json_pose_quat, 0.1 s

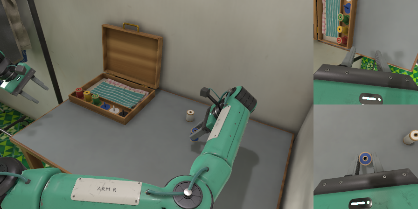R 516 -599 72, 0 59 -81, 100 0 -1, 30. L 455 -4 142, 40 -33 -86, -86 18 -47, 51. Base. Camera -118 -672 676, 75 26 -61, 33 -95 0
{"right": {"position": [0.516, -0.599, 0.072], "rotation": [0.220, -0.674, -0.672, -0.216], "gripper": 0.030}, "left": {"position": [0.455, -0.004, 0.142], "rotation": [0.059, -0.583, 0.767, -0.262], "gripper": 0.051}, "base": [0.000, 0.000, 0.000]}

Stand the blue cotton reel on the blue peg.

{"right": {"position": [0.519, -0.587, 0.094], "rotation": [0.219, -0.674, -0.672, -0.216], "gripper": 0.026}, "base": [0.000, 0.000, 0.001]}
